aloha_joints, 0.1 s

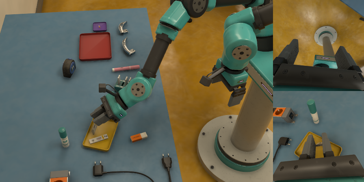R joints -17 73 68 -132 32 -54, 902 93 83, 88 2 -47, 3 -100 0, 20. L joints -11 16 115 -24 56 25, 516 268 269, 0 0 -100, 0 -100 0, 94. Camera 1028 817 1030, -24 -63 -74, -94 35 1
[-0.190, 0.272, 2.001, -0.417, 0.979, 0.444, 1.00, -0.296, 1.279, 1.193, -2.301, 0.550, -0.943, 0.21]

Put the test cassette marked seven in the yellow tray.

[-0.191, 0.272, 2.001, -0.417, 0.980, 0.445, 1.00, -0.307, 1.253, 1.261, -2.193, 0.524, -1.006, 0.18]
